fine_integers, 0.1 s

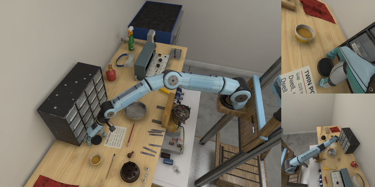R 958 398 14, 0 0 -100, 67 74 0, 78, tips 15 0 125, 24 93 126, 6 94 125, -10 40 66, -21 39 60. Camera 532 840 1038, 21 -64 -74, -95 -31 -1
95804,39845,1434,11252,29289,-22,7843,1500,23,12464,2382,9334,12559,614,9399,12503,-970,4027,6630,-2138,3894,5970

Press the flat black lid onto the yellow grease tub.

95779,39827,1314,11263,29308,-78,6216,1500,923,12464,2382,8434,12559,614,8399,12503,-975,3985,6564,-2108,3886,5903
